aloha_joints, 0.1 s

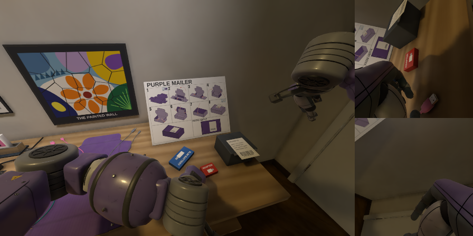R joints 148 63 -103 114 49 -102 46, 527 -390 251, -8 -60 -79, 96 -27 10, 14, tips 15 26 124, 15 67 125, 6 43 75, -10 40 66. L joints 103 19 -94 128 27 -99 61, 419 -28 21, 22 30 -93, -81 58 0, 12, tips 17 -28 107, 18 -66 108, 6 -44 75, -10 -40 66. Torso joints 341. Base. Head 0 33. Camera 200 0 441, 84 0 -54, 0 -100 0
[1.796, 0.330, -1.638, 2.232, 0.473, -1.729, 1.066, 0.13, 0.017, -0.028, 0.107, 0.018, -0.066, 0.108, 0.006, -0.044, 0.075, -0.010, -0.040, 0.066, 2.592, 1.101, -1.797, 1.992, 0.863, -1.787, 0.801, 0.15, 0.015, 0.026, 0.124, 0.015, 0.067, 0.125, 0.006, 0.043, 0.075, -0.010, 0.040, 0.066, 0.341, 0.000, 0.000, 0.000, -0.001, 0.571]

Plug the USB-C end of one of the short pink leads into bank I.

[1.769, 0.292, -1.668, 2.215, 0.432, -1.748, 1.090, 0.13, 0.017, -0.027, 0.106, 0.018, -0.067, 0.108, 0.006, -0.044, 0.075, -0.010, -0.041, 0.066, 2.592, 1.100, -1.797, 1.992, 0.863, -1.787, 0.801, 0.15, 0.015, 0.026, 0.125, 0.015, 0.067, 0.125, 0.006, 0.043, 0.075, -0.010, 0.040, 0.067, 0.341, 0.000, 0.000, 0.000, -0.001, 0.571]
